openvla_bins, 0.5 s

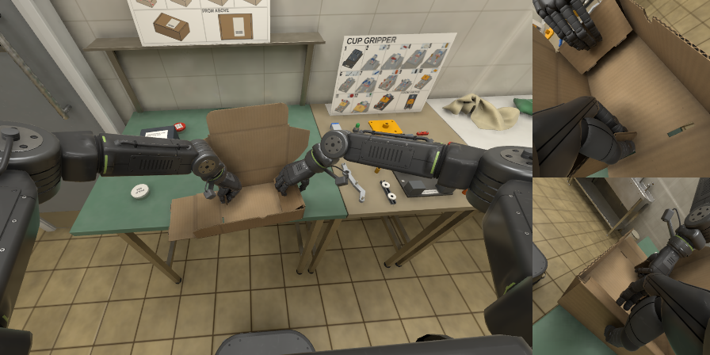R 79 39 658, 0 53 85, -98 15 -10, 32, tips 15 21 103, 18 64 105, 3 67 104, -11 69 102, -23 71 92. L -124 68 685, -33 66 68, -86 10 -51, 0, tips 15 -30 104, 18 -41 105, 4 -42 104, -10 -41 102, -23 -39 92. Base. Camera 1437, 0 -64 -77

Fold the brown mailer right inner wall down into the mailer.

130 130 140 167 135 125 28 127 128 128 128 128 128 128 125 128 128 123 128 128 123 128 128 128 128 128 128 128 0 128 128 128 128 128 128 128 128 128 128 128 128 128 128 128 128 128 128
